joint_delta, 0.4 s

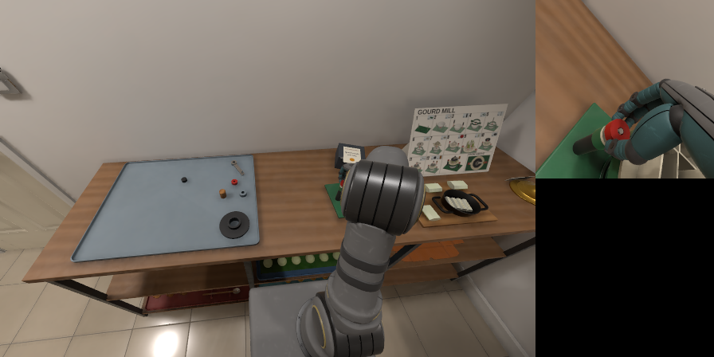R joints -2 19 -39 111 60 37 -78, 479 -184 112, 0 0 -100, 100 2 0, 19, tips 11 22 104, 20 53 105, 5 54 105. Torso joints 489. Base. Head -6 47. Camera 19 151 661, 68 -7 -73, -10 -99 0

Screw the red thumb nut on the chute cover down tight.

R395478438537408382737485t505515496i499492497m500491496 B500500500 E499500
